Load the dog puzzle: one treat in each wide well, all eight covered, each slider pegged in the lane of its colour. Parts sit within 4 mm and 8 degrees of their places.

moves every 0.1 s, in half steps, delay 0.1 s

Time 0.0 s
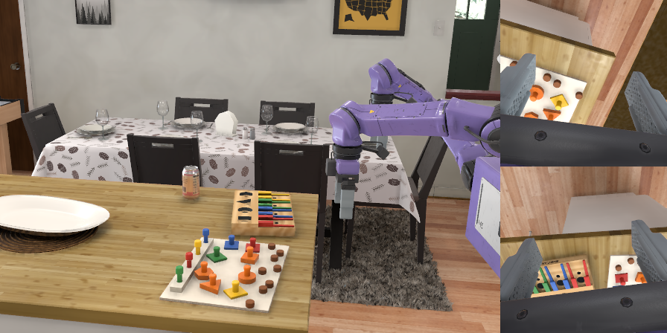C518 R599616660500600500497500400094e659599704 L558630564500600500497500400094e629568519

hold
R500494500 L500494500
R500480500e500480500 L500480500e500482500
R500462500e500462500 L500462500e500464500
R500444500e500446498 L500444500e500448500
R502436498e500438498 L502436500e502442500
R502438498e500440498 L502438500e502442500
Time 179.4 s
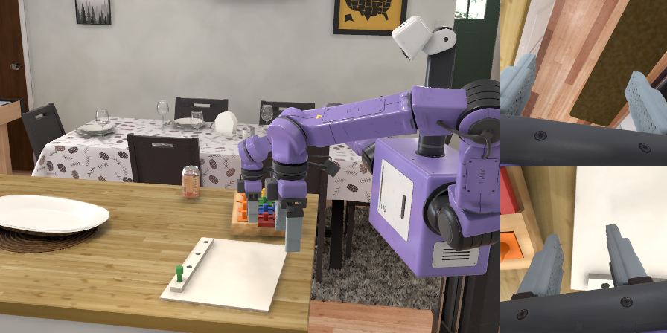C518 R502672650501600501507501400046e571602699 L520623504500600500513500401094e598552477

R410502370e378434388
R410502370e389458386
R412502370e397476384
R414500370e406492381
R414500370
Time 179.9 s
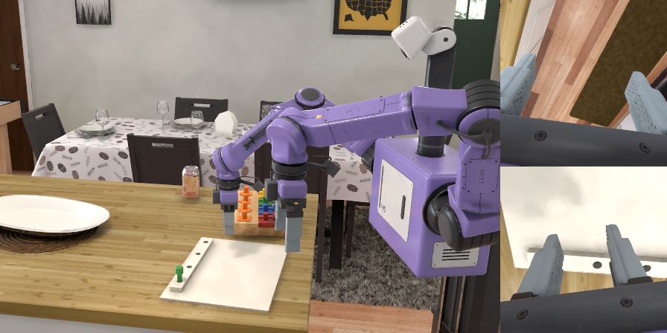C518 R484673623501600501507501400046e543587673 L520623503500600500513500401094e598552477

R414500370
R412500372
R412502372
R415502375e447550366
R417504377
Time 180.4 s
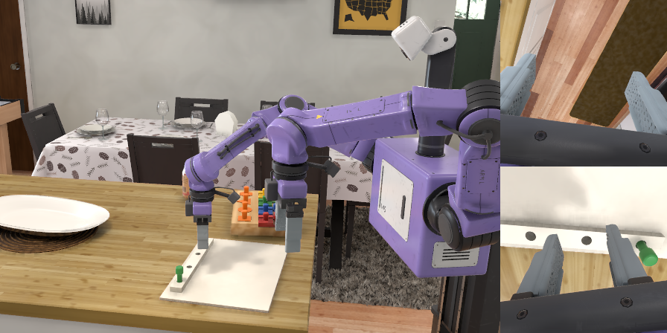C518 R468673601501600501507501400046e531589653 L520623503500600500513500401094e598552477

R428508393
R444514417
R463514444
hold
hold
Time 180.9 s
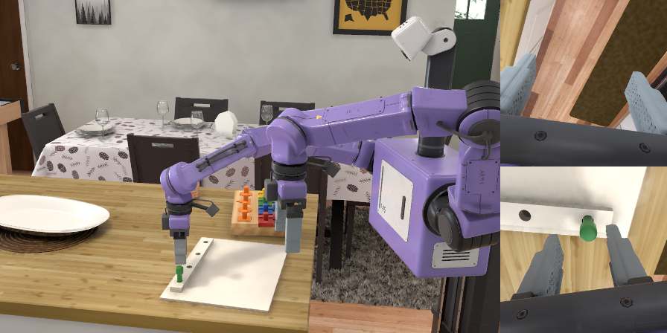C518 R457675584501600500507500400046e525601629 L520623503500600500513500401094e598552477

hold
hold
hold
hold
R500520502500498500495
R500540502500498500493
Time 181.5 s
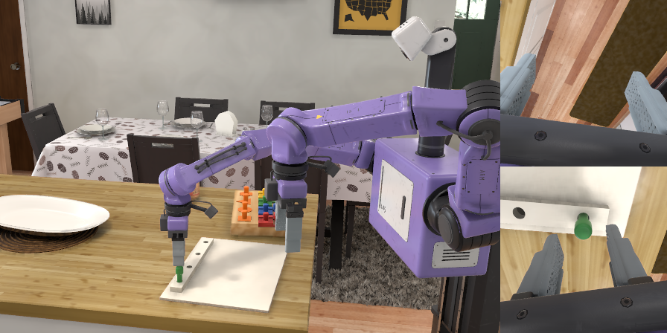C518 R456675583500600500507500400046e525602627 L520623503500600500513500401094e598552477

R500556502
R500554500
R500540500
hold
hold
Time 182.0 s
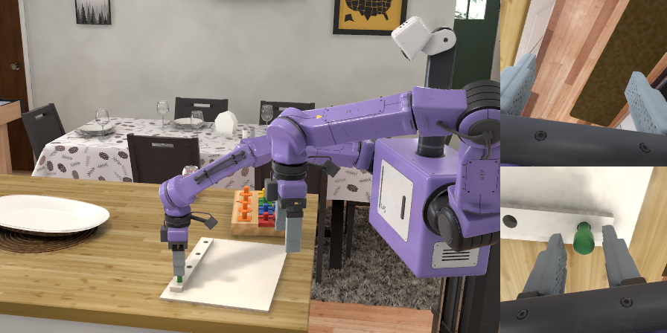C518 R456683583500600500508500400039e524606626 L520623503500600500513500401094e598552477

R500502500500500500461
hold
hold
hold
hold
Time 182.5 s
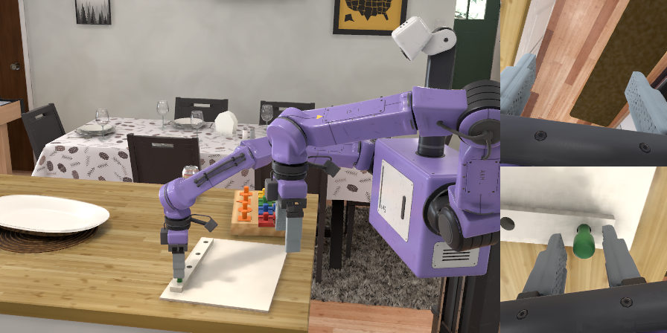C518 R456684583500600500508500400028e524607626 L520623503500600500513500401094e598552477

hold
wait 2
R502486500
R502470500
R502450502
R503436505
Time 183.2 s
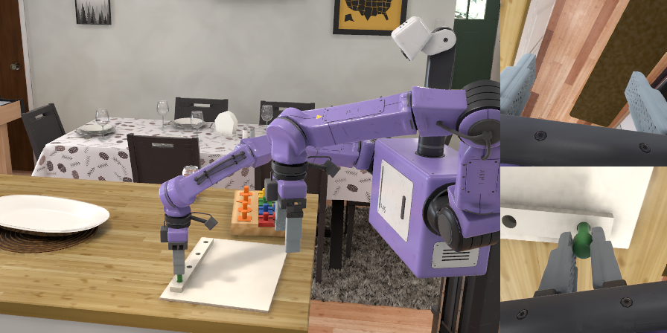C518 R456682583500600500508500400020e524606626 L520623503500600500513500401094e598552477

R509418520e508452536
R519410540
R534416571
R549432598
R561456619
